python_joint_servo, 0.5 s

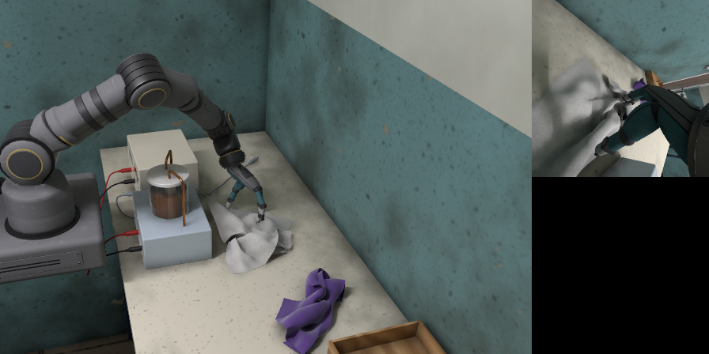R joints 9 54 38 92 102 -73 -71, 512 43 63, -23 -18 -96, 65 -76 -1, 81, tips 13 -7 104, 18 88 105, 3 87 106. Torso joints 582. Base. Camera 178 -1083 836, 28 82 -50, 95 -30 4
arm.servo_j([0.155, 0.940, 0.658, 1.614, 1.783, -1.270, -1.242])
arm.gripper.move(0.081)
arm.move_thumb(0.013, -0.007, 0.104)
arm.move_index(0.018, 0.088, 0.105)
arm.move_middle(0.003, 0.087, 0.106)
torso.move(0.582)
base.move(0.000, 0.000, 0.000)

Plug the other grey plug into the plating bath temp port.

arm.servo_j([0.134, 1.000, 0.629, 1.594, 1.750, -1.246, -1.207])
arm.gripper.move(0.053)
arm.move_thumb(0.013, 0.008, 0.105)
arm.move_index(0.018, 0.074, 0.105)
arm.move_middle(0.003, 0.074, 0.105)
